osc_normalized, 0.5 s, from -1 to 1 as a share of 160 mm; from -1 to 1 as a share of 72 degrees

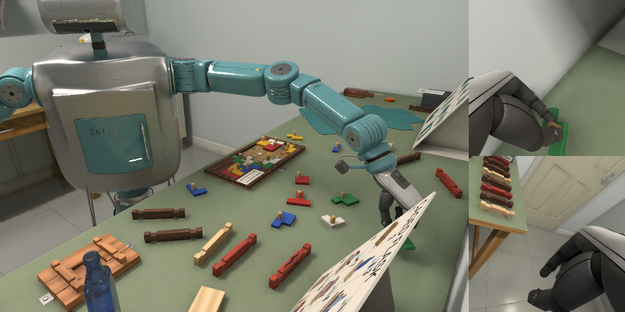R 380 -441 975, 0 0 -100, 100 0 0, 12, tips 15 28 125, 15 65 126, 7 43 74. L 637 623 846, 0 0 -100, -85 -52 0, 0, tips 15 -36 125, 16 -59 125, 7 -44 69. Base. Camera 1127 177 1310, -88 17 -43, 20 98 -3

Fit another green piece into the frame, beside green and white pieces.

[0.000, 0.000, 0.000, 0.000, 0.000, 0.000, 0.75, 0.000, 0.000, 0.000, 0.000, 0.000, 0.000, 0.000, 0.000, 0.000, 0.002, 0.000, 0.081, 0.000, 0.000, 0.000, 1.00, 0.000, 0.000, 0.000, 0.000, 0.000, 0.000, 0.000, 0.000, 0.000, 0.000, 0.001, 0.001]
